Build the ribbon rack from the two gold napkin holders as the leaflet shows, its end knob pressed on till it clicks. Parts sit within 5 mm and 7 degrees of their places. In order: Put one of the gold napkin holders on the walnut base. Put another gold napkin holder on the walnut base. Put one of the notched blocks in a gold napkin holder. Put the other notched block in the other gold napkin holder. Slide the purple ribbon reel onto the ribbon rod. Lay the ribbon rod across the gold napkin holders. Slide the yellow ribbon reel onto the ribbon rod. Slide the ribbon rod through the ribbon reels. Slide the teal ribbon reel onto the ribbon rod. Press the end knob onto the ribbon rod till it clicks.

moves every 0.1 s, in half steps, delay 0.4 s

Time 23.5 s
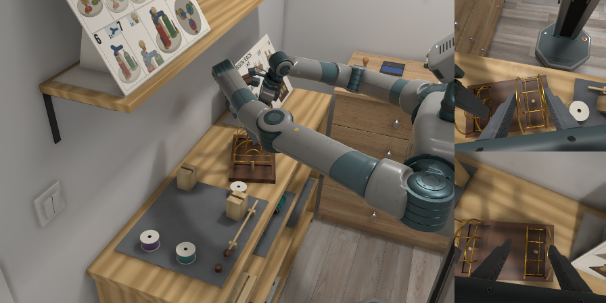C535 R525736639465594505516500599076e627698657 L528730600541591496492499400058e535674524

L503524493
L501514495
hold
hold
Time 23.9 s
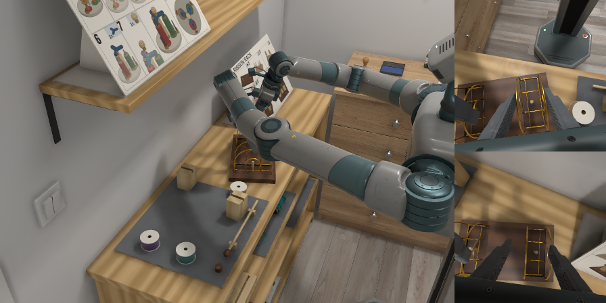C535 R525736639465594505516500599076e627697657 L528738600541591496493499400058e535679524

L504498495
hold
hold
hold
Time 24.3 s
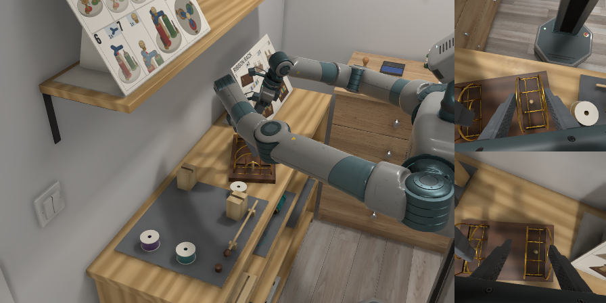C535 R525736639465594505516500599076e627697657 L528740600541591496493499400058e535680524

hold
L502498496500500500518
hold
hold
